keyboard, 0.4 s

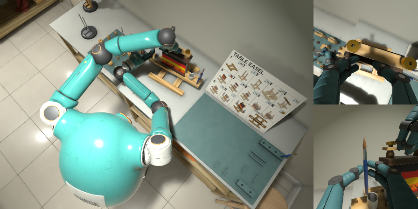R -50 885 695, 73 -9 67, 67 -4 -74, 6, tips 0 -12 145, 12 11 147, -12 11 147. L 60 835 629, 13 90 40, 94 1 -33, 30, tips 0 24 145, 12 -23 147, -12 -23 147. Base. Camera 1102, -2 93 36, 100 2 0

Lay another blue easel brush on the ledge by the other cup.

R> a4 f28 w35 k1 e6 j4 x6
